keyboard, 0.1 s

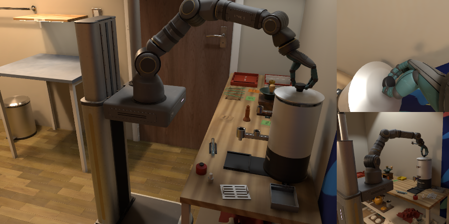R 429 322 904, 0 100 0, 84 0 -54, 26, tips 14 19 104, 20 57 105, 5 57 105. Base. Camera 661, 0 42 91, 100 1 0

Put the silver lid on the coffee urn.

> f2 x15
